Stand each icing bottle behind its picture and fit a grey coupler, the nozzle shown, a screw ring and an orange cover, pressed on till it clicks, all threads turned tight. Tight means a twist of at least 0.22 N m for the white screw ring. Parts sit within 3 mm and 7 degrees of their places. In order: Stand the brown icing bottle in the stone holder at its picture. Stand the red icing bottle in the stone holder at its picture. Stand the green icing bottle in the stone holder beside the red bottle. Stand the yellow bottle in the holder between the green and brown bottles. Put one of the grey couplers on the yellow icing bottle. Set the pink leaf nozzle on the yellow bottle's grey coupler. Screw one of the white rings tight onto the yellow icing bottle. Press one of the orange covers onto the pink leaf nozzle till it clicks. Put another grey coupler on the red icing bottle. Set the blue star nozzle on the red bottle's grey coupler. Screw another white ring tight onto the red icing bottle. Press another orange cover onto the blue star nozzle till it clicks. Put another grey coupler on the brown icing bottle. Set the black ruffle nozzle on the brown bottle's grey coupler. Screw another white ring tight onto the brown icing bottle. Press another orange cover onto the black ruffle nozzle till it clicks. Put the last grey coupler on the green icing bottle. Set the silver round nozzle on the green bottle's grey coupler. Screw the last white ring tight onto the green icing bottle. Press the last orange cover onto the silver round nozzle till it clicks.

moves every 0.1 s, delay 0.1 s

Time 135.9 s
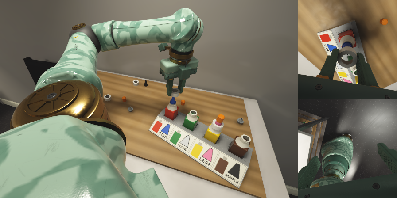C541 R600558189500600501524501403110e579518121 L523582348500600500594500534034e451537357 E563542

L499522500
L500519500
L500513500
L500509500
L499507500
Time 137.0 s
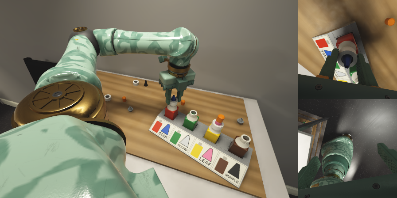C541 R600558189500600501524501403110e579518121 L523592349500600500599500512034e451540357 E563542

L499502500500555500500
L499502499500556501500
L499502499500555501500
L499502500499555501500
L499502500499555501500
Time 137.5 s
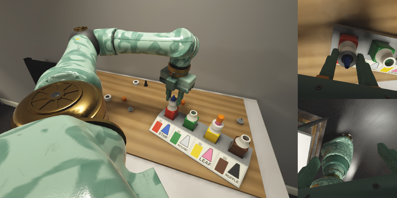C541 R600558189500600501524501403110e579518121 L523592348500600500563500423034e450539357 E563542

L499502500500556501500
L499502500500555501500
L499502500500555501500
L499502500500556501500
L499502500499555501500
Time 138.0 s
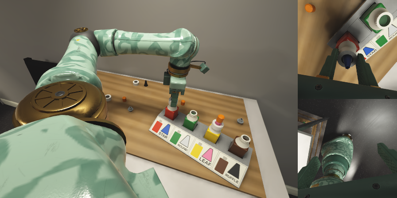C541 R600558189500600501524501403110e579518121 L523592348500600500467500406034e451540357 E563542

L499502500499555501500
L498502500500555500500
L498502500500555500500
L499502500500555501500
L499502500500555501500
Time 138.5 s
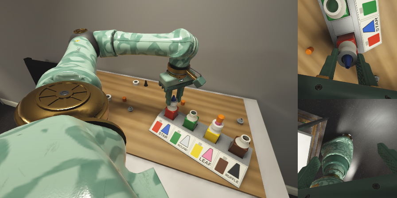C541 R600558189500600501524501403110e579518121 L523592348501600500402501478034e450541357 E563542

L499502500500555501500
L499501500500555501500
L499501501500555501500e501497501
L499502501500555501500
L499501501500555501500
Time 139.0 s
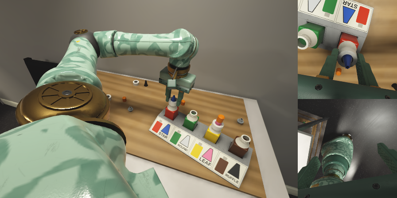C541 R600558189500600501524501403110e579518121 L523592348501600500430501572034e450540357 E563542

L499501501500556501500
L499501501500555501500
L499501501500555501500
L499501501500555500500
L499501500500551500500
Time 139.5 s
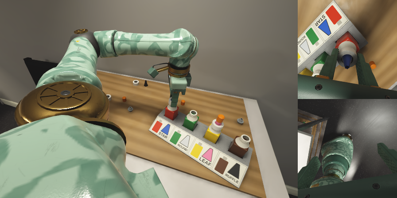C541 R600558189500600501524501403110e579518121 L523592348500600500524500597034e450541357 E563542

L499501500500533501500
hold
hold
L499501500500500500500
hold
hold
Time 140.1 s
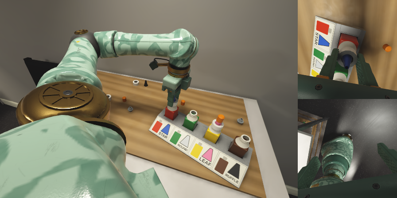C541 R600558189500600501524501403110e579518121 L523592348500600500559500581034e450541357 E563542

L499501500500500500510
hold
hold
hold
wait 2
L500500500500477500500
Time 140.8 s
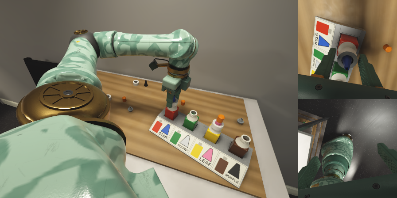C541 R600558189500600501524501403110e579518121 L523593348500600500559500580044e450541357 E563542

L500500500500454500500
L500499500500445500500
L500499500501444500500
L500500500501445500500
L500500500500445500500
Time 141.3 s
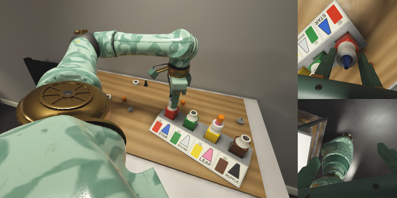C541 R600558189500600501524501403110e579518121 L523593348500600500478500598044e451541357 E563542

L499499500500445500500
L499499499501445500500
L500500499501444500500
L500500500500444500500
L500499500500445500500e500496501
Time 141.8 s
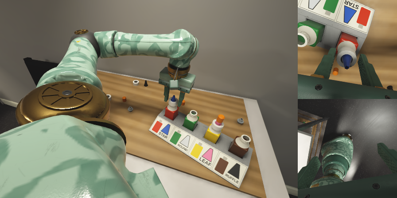C541 R600558189500600501524501403110e579518121 L523593348500600500405500531044e451541357 E563542

L500499500501445500500
L500499500501445500500
L499500499500444500500
L499500500500444499500
L500500500501444499500
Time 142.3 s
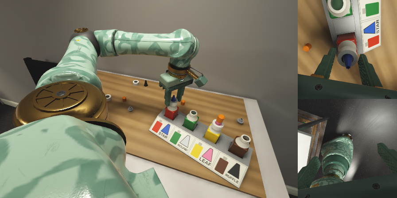C541 R600558189500600501524501403110e579518121 L523592348500600500425500434044e450540357 E563542

L500500500501444500500
L500499499500444500500
L500499500500445500500
L499499500500445500500
L499500500500445500500
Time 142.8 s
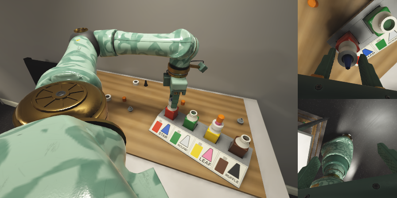C541 R600558189500600501524501403110e579518121 L523592348500600500518500402044e451540357 E563542

L500500499500444500500
L500499500501444500500
L500499500501444499500
L500500499500445499500e499495501
L499500499500445500500
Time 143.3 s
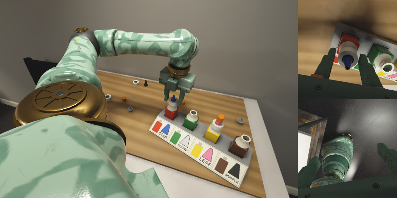C541 R600558189500600501524501403110e579518121 L523592348500600500594500466044e450539357 E563542

L500499500500445500500
L500500500500448500500
L500499500501467500500
L499499500501488500500
hold
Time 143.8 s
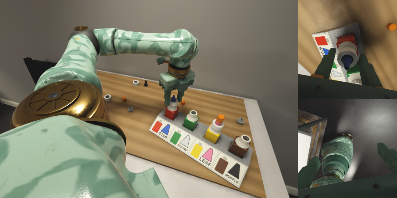C541 R600558189500600501524501403110e579518121 L523592348499600500590500544044e451539357 E563542

hold
hold
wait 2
L499500499
hold
hold
